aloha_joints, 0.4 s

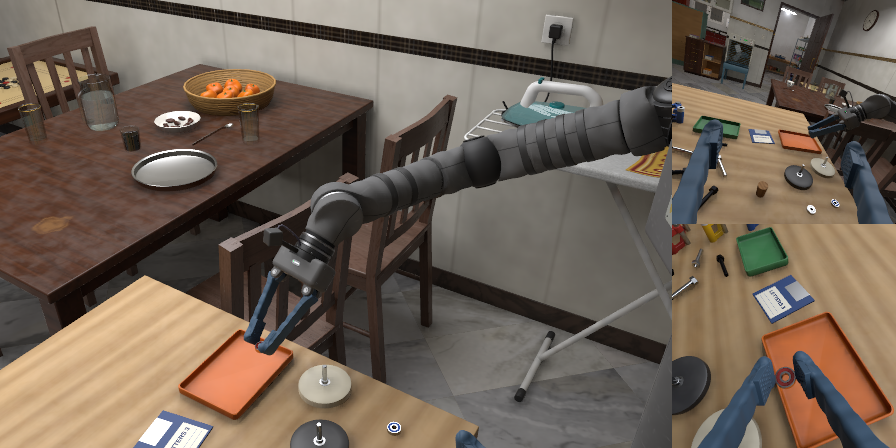R joints 61 21 -67 72 -124 53 -26, 722 16 888, 44 59 -67, 80 -60 -1, 21. L joints -18 34 39 121 -92 66 -61, 466 396 1054, 81 -59 -7, -57 -81 13, 124. Camera 507 769 1583, 10 -85 -52, -99 -11 -1
[-0.309, 0.590, 0.686, 2.104, -1.613, 1.150, -1.061, 1.00, 1.072, 0.366, -1.163, 1.250, -2.163, 0.922, -0.446, 0.17]

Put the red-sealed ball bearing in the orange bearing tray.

[-0.309, 0.590, 0.686, 2.103, -1.612, 1.151, -1.062, 1.00, 1.061, 0.242, -1.141, 0.957, -2.067, 0.832, -0.614, 0.08]
